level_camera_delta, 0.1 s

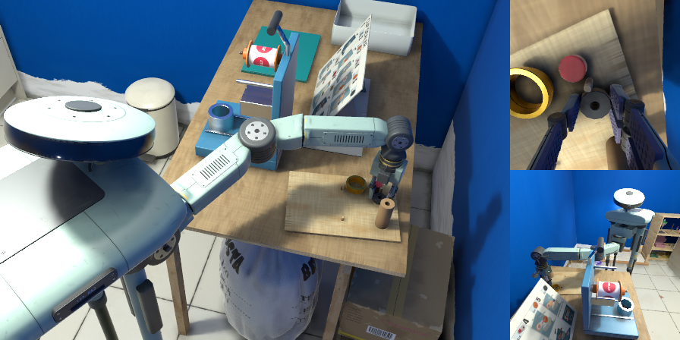R 387 1165 1018, 0 100 0, 87 0 -49, 37. Base. Camera 1196, 2 72 69, 100 -2 0

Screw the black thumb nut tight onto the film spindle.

R500500500500500500491
